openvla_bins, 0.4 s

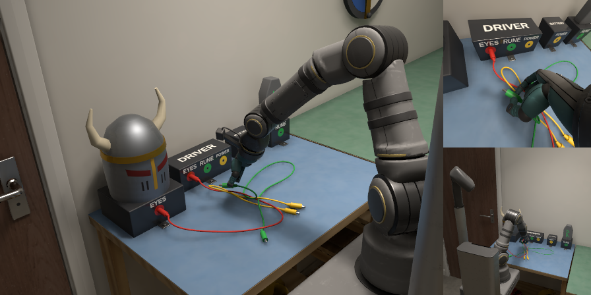R 20 101 1161, -38 92 10, 13 -6 99, 2, tips 16 27 90, 15 47 92, 5 37 53. Base. Camera 655, -7 -90 -44

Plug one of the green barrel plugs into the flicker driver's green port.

114 114 174 109 205 175 0 128 134 123 129 123 122 128 128 128 128 128 128
